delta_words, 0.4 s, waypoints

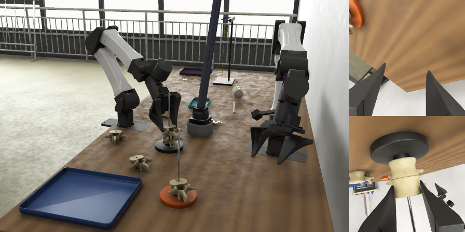R -16 468 1152, 38 54 -75, 90 -1 45, 47. L 248 428 859, -26 87 -41, 94 33 11, 75. Camera 538, 0 34 94, 100 -1 0

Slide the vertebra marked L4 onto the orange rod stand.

R up 154 near 3 tipaway 1 close 4
